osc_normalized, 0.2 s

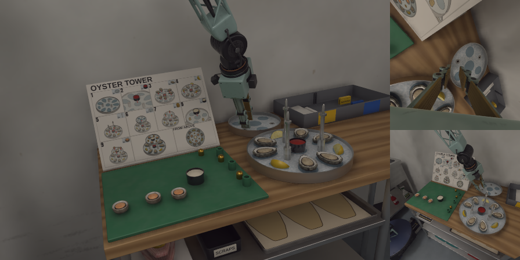R 886 608 77, 31 34 -89, 59 66 46, 30. Base. Camera 400 -396 505, 25 89 -38, 95 -31 -9

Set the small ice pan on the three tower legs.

[0.008, 0.001, -0.076, 0.008, 0.010, 0.000, 0.70, 0.000, 0.000, 0.000]
